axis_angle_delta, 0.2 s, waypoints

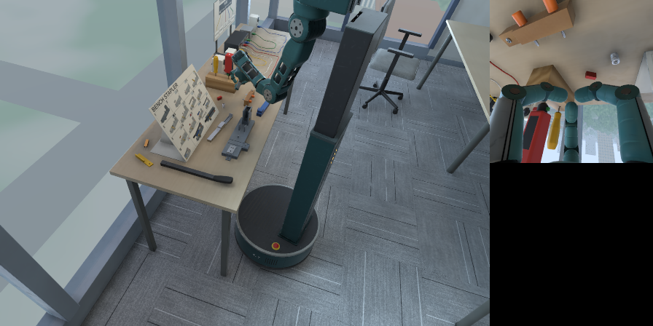R 480 -215 121, 45 -16 -88, 56 82 14, 13, tips 0 -15 136, 12 7 136, -13 7 136. Base. Camera -261 1054 1024, 31 -62 -72, -86 -51 7

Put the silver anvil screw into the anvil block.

position: -0.6 -3.6 -0.6; rotation: -0.30 0.53 0.79 15.8; gripper: 1.3; thumb: 0.0 0.0 0.0; index: 0.0 0.0 0.0; middle: 0.0 0.0 0.0
base: 0.0 0.0 0.0
